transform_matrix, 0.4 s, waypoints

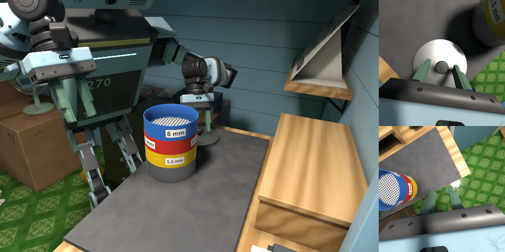R 550 -259 237, 41 6 -91, 17 -99 1, 32. L 482 138 45, 39 -20 -90, -46 -89 0, 54. Camera 1018 -389 437, -67 59 -45, 66 75 3
right matrix: 0.895 0.166 0.413 0.550 0.153 -0.986 0.064 -0.259 0.418 0.006 -0.908 0.237; gripper: 0.032
left matrix: 0.799 -0.461 0.385 0.482 -0.417 -0.887 -0.198 0.138 0.433 -0.003 -0.901 0.045; gripper: 0.054

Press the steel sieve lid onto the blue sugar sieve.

left matrix: 0.798 -0.462 0.387 0.482 -0.417 -0.887 -0.198 0.138 0.434 -0.003 -0.901 0.043; gripper: 0.014
